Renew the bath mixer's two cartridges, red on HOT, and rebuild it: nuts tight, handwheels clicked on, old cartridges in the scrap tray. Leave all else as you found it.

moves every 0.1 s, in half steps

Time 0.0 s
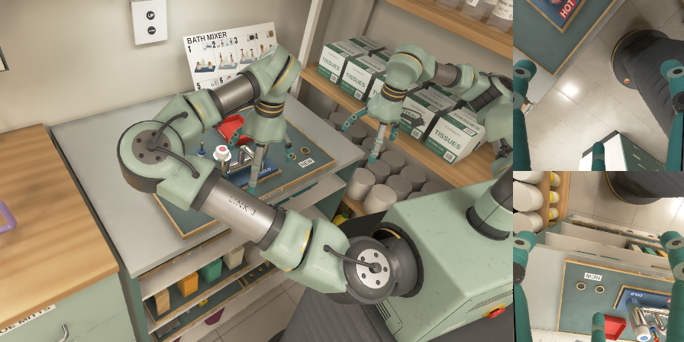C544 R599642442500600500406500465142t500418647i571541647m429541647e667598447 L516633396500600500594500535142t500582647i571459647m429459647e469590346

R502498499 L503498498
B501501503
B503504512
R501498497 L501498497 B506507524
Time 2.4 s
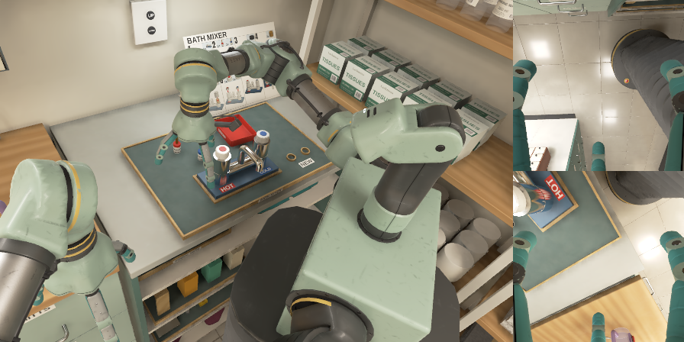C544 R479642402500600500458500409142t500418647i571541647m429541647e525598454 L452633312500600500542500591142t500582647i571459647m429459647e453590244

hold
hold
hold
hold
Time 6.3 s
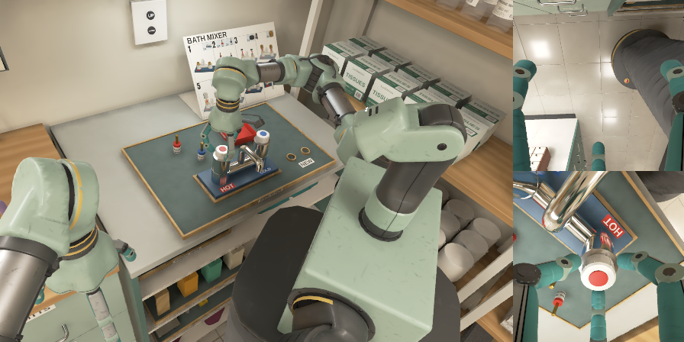C544 R495663438500600500439500421046t500470647i528516647m473516647e557611471 L452633312500600500542500591142t500582647i571459647m429459647e453590244

Rt500505500i496498500m504498500
Rt500505500i496498500m504498500
Rt500505500i496498500m504498500
Rt500500499i496498500m504498500
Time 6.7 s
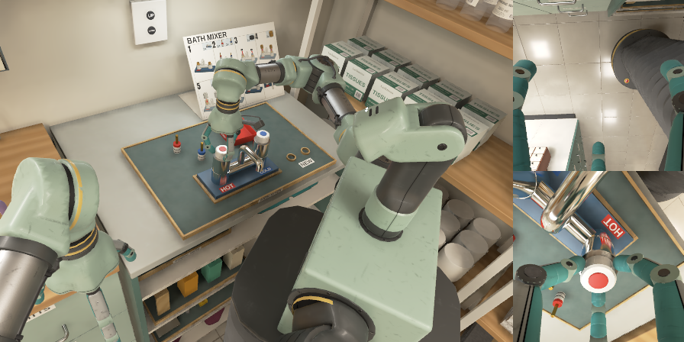C544 R495663438500600500439500421037t500475647i523514647m476514647e557612471 L452633312500600500542500591142t500582647i571459647m429459647e453590244

Rt500499500i496497500m500500499
Rt500508497i492495497m509495496
Rt500525489i474485484m527484484
Rt500532483i466481475m535479476
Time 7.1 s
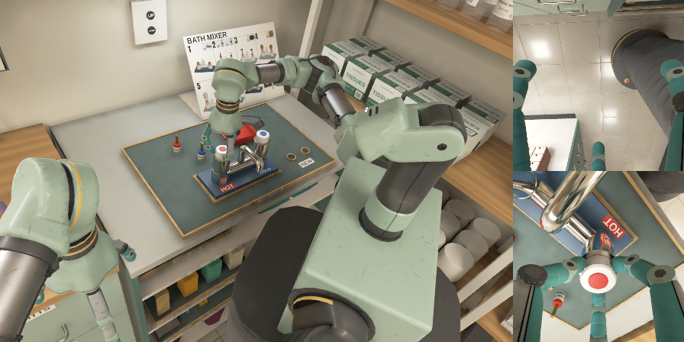C544 R495663438500600500439500421032t500477646i520512646m478513646e557612471 L452633312500600500542500591142t500582647i571459647m429459647e453590244

Rt500530484i467481477m534480477
R502490499
R501478497500498500500
R501458497i468481477
R501432497501496502500t500531481i464478472m537477472
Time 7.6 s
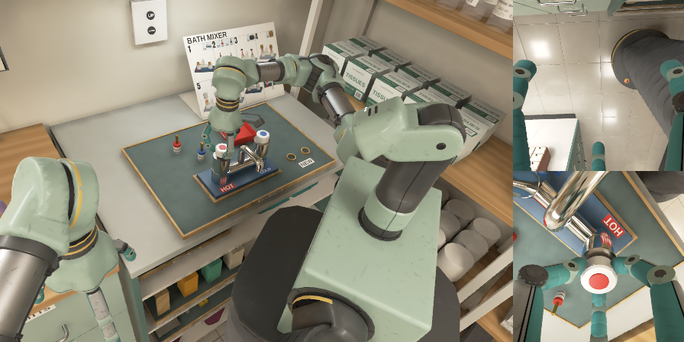C544 R495660438500600500440500420032t500477646i520512646m479513646e557611471 L452633312500600500542500591142t500582647i571459647m429459647e453590244

R498426488500488500500t500531482
R490436469500472500500t500528485i468481477m533479477
R476470440500450500500
R459518410500424500500
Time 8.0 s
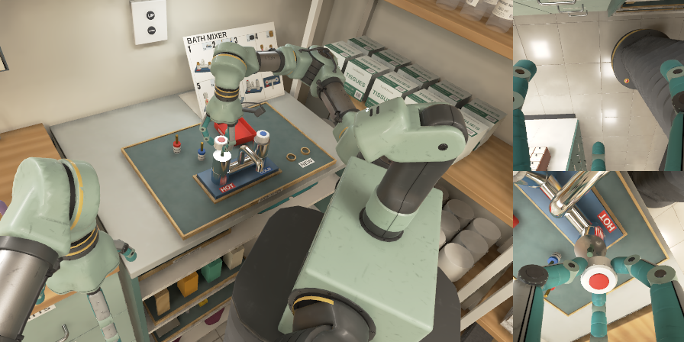C544 R493652433500600500452500412032t500477646i520512646m479513646e554605469 L452633312500600500542500591142t500582647i571459647m429459647e453590244

R451566392500410500500
R450604386500404500500
R454630393500412500500
R462646407500422500500t500529483i466479474m535478474
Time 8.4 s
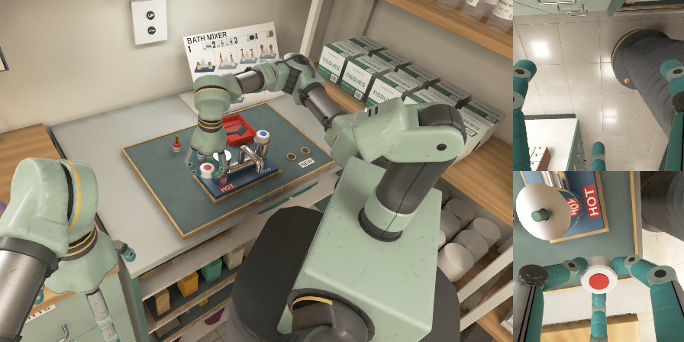C544 R486664419500600500492500400032t500477646i520512646m478513646e540610465 L451633312500600500542500591142t500582647i571459647m429459647e453590244

R472652429500440500500t500533480i462477469m538476469
R482644451499456503500t500536477i459476464m541474464
R491620471499472503500t500537475i458475461m543473462
R498588485
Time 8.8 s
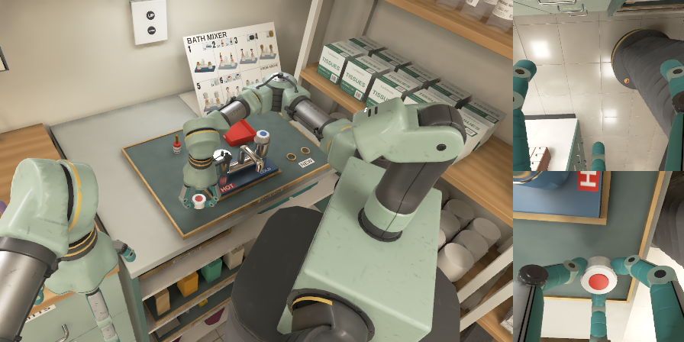C544 R482686410500600500520500402031t500478646i520512645m478513646e531623460 L452633312500600500542500591142t500582647i571459647m429459647e453590244

R501554493i459475462m543474462
Rt500535478i461476466m541475465
R502512499500498500500t500530483i466478474m537478473
Rt500527485i469480477m533479477
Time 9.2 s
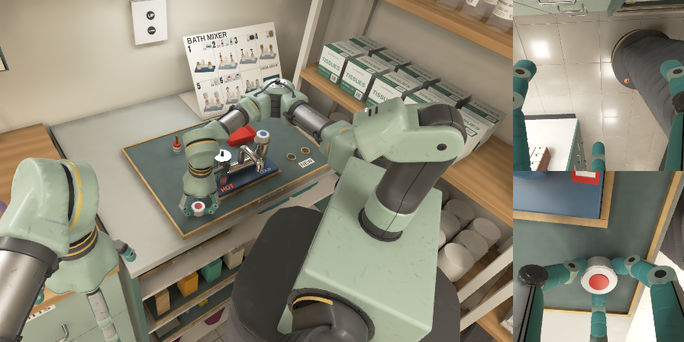C544 R482693409500600500523500403031t500478646i520513645m478513646e531627459 L452633312500600500542500591142t500582647i571459647m429459647e453590244

hold
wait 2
R503496501500502500500t500515494i482489491m519488491
Rt500501500i499500500m501500500
R503496501500504500500t500499500i501501500m499501500
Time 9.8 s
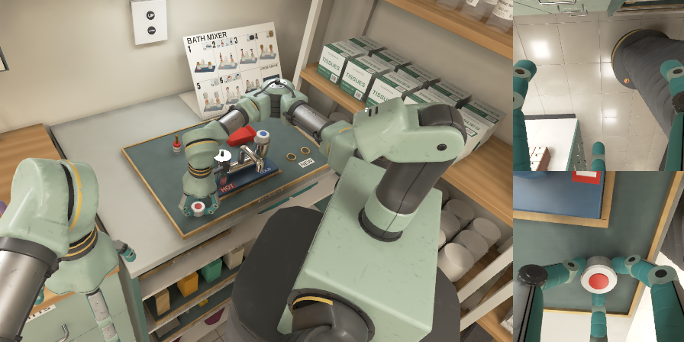C544 R482694409500600500523500403034t500476647i521513646m477514646e531627459 L452633312500600500542500591142t500582647i571459647m429459647e453590244

R503494501t500498500i502501500m498501500
R502476499t500497499i502501499m498501499
R503450501498500501500t500491500i507503500m494503500
R504408503498502501500t500483500i514508500m486508500
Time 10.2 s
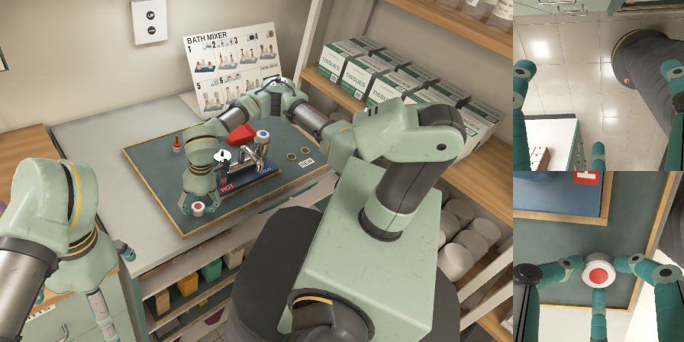C544 R482691409500600500522500402041t500472646i524515646m474515646e531626459 L452633312500600500542500591142t500582647i571459647m429459647e453590244

R508372510500504500500t500484501i514507501m487507501
R516350528500514500500t500490500
R526342552500526500500
R541358582500540500500m499500500
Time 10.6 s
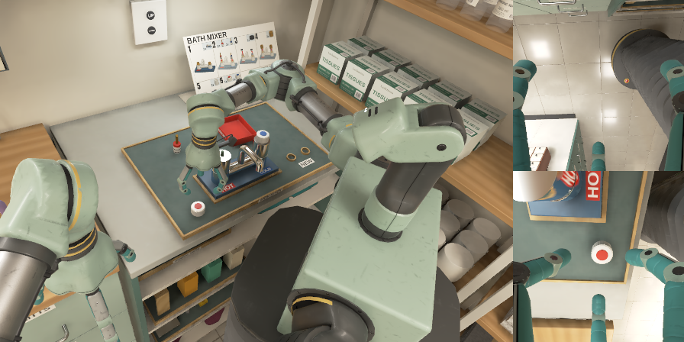C544 R484669414500600500514500401071t500457647i537522647m462522647e534614462 L452633312500600500542500591142t500582647i571459647m429459647e453590244

R554382610500554500500
R564428627499562498500
R565472629499562498500
R553512603499550498500
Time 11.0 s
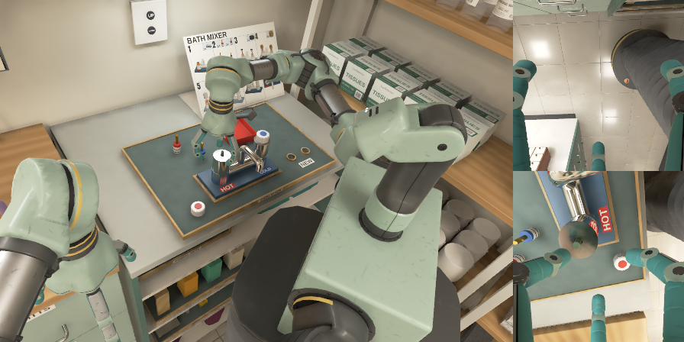C544 R492658432500600499484499401071t500456646i537522647m462522647e550607468 L452633312500600500542500591142t500582647i571459647m429459647e453590244

R536532569500534500500
R519532535502520499500
hold
hold
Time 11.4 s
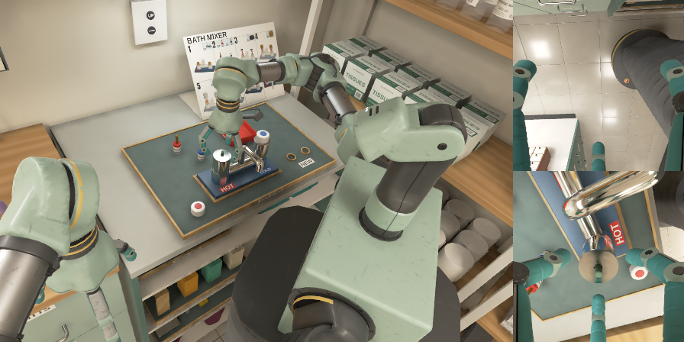C544 R495663438500600500473500404071t500456646i537522647m462522647e558610471 L452633312500600500542500591142t500582647i571459647m429459647e453590244

hold
hold
hold
R501514497t500505500i496497500m505497500e498504501
R501528497e498512501
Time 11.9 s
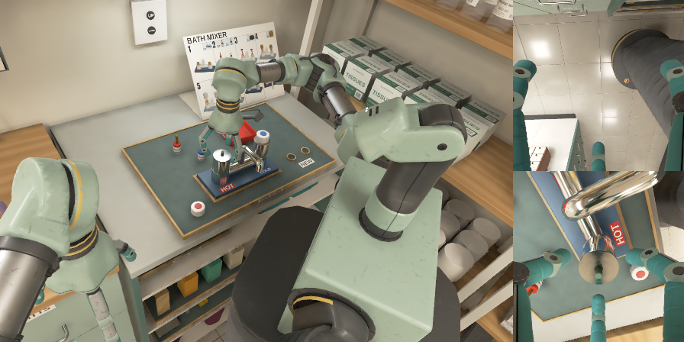C544 R495663438500600500473500404070t500457647i537521647m463521647e558610471 L452633312500600500542500591142t500582647i571459647m429459647e453590244

R500538496t500505500i495498500e496516500
R501536497t500505500i495498500m505497500
R502524499t500505500i495498500m505497500
R502512499t500505500i495497500m505497500
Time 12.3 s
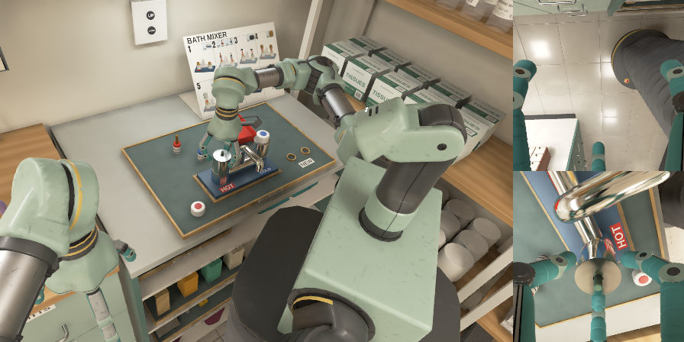C544 R495669438500600500473500404056t500464647i531518647m469518647e558613471 L452633312500600500542500591142t500582647i571459647m429459647e453590244

Rt500505500i495497500m505497500
Rt500505500i495497500m505497500
Rt500502500i495497500m501500500
Rt500504499i495497498m506497498
Rt500510497i487492495m514492495
Rt500516494i480488491m522488490
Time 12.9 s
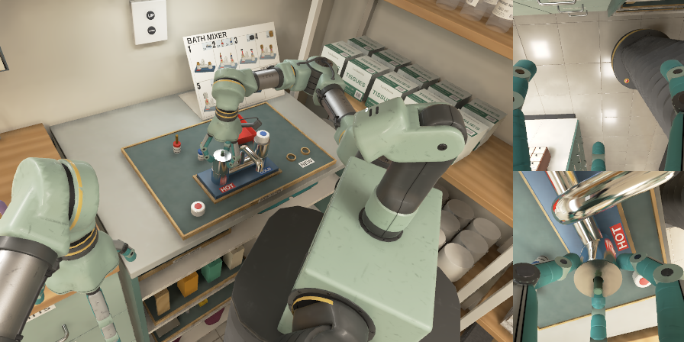C544 R495669438500600500473500404048t500468647i527516647m472516647e558613471 L452633312500600500542500591142t500582647i571459647m429459647e453590244

Rt500517494i479488491m522487490
R502494499
R502472499
R502444499501502502500
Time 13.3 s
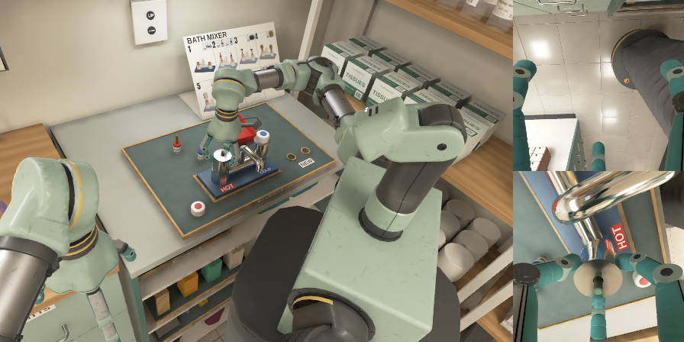C544 R495669438500600500473500404046t500469646i527515647m473515646e558613471 L452633312500600500542500591142t500582647i571459647m429459647e453590244

R502400499
R499368498500504500500
R483366503500514500500
R459388509498528501500
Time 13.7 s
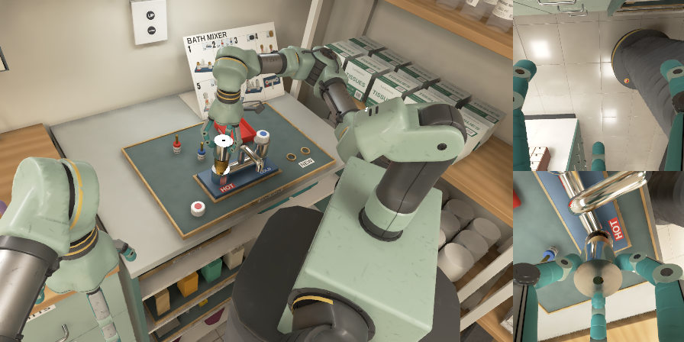C544 R495656438500600500471500404046t500469646i527515647m473515646e557604470 L452633312500600500542500591142t500582647i571459647m429459647e453590244

R419446522500550500500
R386504534500568500500
R368562539500578500500
R368604539500578500500
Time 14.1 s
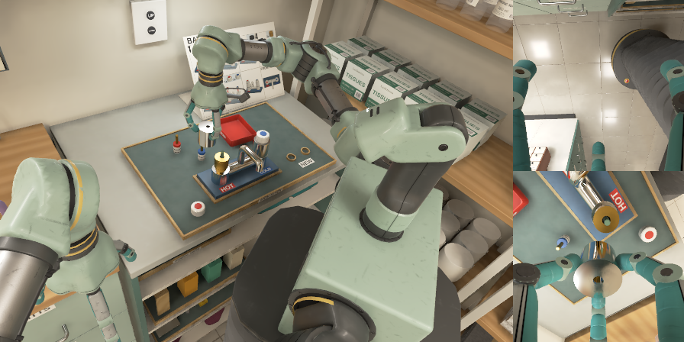C544 R483647442500600500449500414046t500469646i527515647m473515646e546602466 L452633312500600500542500591142t500582647i571459647m429459647e453590244

R386636534500570500500
R408654528501560502500
R437656519501544502500
R461646512501528502500
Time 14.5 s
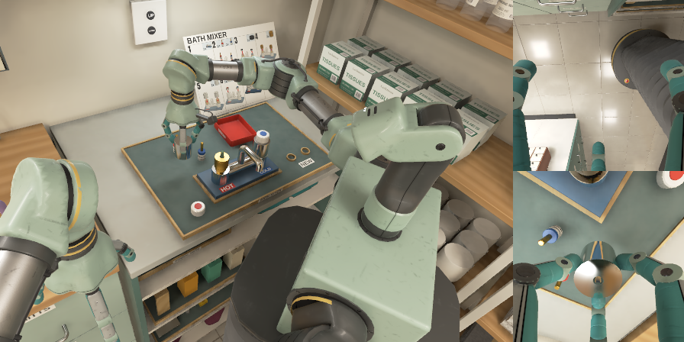C544 R464670447500600499420500440046t500469646i526515647m473515646e534615462 L451633312500600500542500591142t500582647i571459647m429459647e453590244

R482616505501516502500
R494582501
R500546500501504502500
hold
